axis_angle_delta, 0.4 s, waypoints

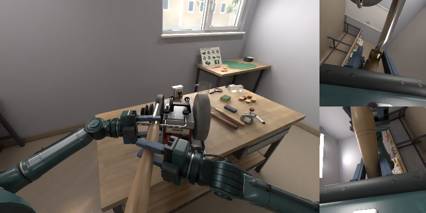R 336 140 347, 15 99 -3, -10 -2 -99, 31. L 458 133 328, 34 -94 0, 19 7 98, 48. Base. Head 16 32. Camera 116 25 639, 81 24 -54, 28 -96 0

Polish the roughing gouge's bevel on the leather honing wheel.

right position: 0.0 0.0 0.1; rotation: 0.19 -0.98 0.02 1.1; gripper: 0.0
left position: -0.1 -0.3 0.4; rotation: -0.95 -0.30 0.10 13.7
base: 0.0 0.0 0.0
